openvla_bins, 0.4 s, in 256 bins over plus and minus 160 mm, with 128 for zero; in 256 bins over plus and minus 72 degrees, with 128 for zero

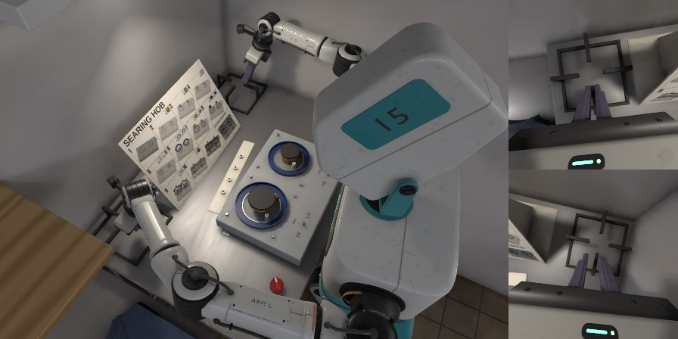R -28 -358 1387, -30 45 84, 40 -74 54, 24. L -353 165 1075, -29 42 86, 47 -72 51, 10. Base. Camera 1032, -1 -58 -81

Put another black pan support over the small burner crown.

126 130 140 129 130 132 48 128 128 128 128 128 128 1 128 128 128
